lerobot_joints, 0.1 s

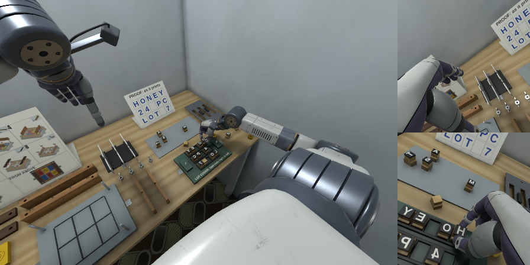R joints -14 57 5 108 61 -50 18, 468 -393 904, 1 28 -96, 100 -3 0, 4, tips 15 34 124, 15 62 125, 7 45 62, -10 42 56, -22 42 51. L joints 103 12 -77 99 68 -101 82, 519 -47 1245, 0 0 -100, -100 0 0, 96, tips 15 12 123, 21 -106 124, 4 -106 125, -13 -107 122, -28 -104 102. Torso joints 780. Camera 110 -52 1491, 51 -44 -74, -65 -76 0
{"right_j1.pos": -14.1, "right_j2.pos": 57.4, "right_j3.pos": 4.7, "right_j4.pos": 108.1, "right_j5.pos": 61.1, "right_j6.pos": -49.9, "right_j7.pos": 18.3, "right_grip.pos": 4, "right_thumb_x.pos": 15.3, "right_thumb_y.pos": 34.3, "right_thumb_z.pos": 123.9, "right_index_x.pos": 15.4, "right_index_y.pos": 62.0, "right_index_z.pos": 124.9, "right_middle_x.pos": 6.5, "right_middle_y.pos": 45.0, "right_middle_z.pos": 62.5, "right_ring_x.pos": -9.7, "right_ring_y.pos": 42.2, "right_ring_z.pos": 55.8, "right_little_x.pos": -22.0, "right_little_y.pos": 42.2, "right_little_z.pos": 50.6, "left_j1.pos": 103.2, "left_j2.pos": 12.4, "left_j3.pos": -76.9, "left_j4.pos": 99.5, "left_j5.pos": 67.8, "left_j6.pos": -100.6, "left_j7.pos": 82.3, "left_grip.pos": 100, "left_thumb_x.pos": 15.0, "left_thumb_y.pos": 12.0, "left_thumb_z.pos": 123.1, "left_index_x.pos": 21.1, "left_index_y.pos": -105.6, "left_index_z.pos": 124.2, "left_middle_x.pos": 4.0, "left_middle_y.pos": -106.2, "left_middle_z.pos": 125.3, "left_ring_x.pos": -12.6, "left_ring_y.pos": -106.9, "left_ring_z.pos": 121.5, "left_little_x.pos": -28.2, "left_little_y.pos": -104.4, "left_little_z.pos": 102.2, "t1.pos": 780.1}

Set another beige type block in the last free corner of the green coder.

{"right_j1.pos": -13.9, "right_j2.pos": 56.7, "right_j3.pos": 4.0, "right_j4.pos": 107.4, "right_j5.pos": 60.6, "right_j6.pos": -49.3, "right_j7.pos": 17.9, "right_grip.pos": 0, "right_thumb_x.pos": 16.2, "right_thumb_y.pos": 47.0, "right_thumb_z.pos": 119.7, "right_index_x.pos": 17.3, "right_index_y.pos": 49.3, "right_index_z.pos": 120.6, "right_middle_x.pos": 6.5, "right_middle_y.pos": 45.1, "right_middle_z.pos": 62.5, "right_ring_x.pos": -9.8, "right_ring_y.pos": 42.3, "right_ring_z.pos": 55.8, "right_little_x.pos": -21.7, "right_little_y.pos": 42.2, "right_little_z.pos": 50.5, "left_j1.pos": 103.1, "left_j2.pos": 12.4, "left_j3.pos": -76.9, "left_j4.pos": 99.4, "left_j5.pos": 67.8, "left_j6.pos": -100.6, "left_j7.pos": 82.3, "left_grip.pos": 100, "left_thumb_x.pos": 15.0, "left_thumb_y.pos": 12.0, "left_thumb_z.pos": 123.1, "left_index_x.pos": 21.1, "left_index_y.pos": -105.6, "left_index_z.pos": 124.2, "left_middle_x.pos": 4.0, "left_middle_y.pos": -106.2, "left_middle_z.pos": 125.3, "left_ring_x.pos": -12.6, "left_ring_y.pos": -106.9, "left_ring_z.pos": 121.5, "left_little_x.pos": -28.2, "left_little_y.pos": -104.3, "left_little_z.pos": 102.2, "t1.pos": 780.2}
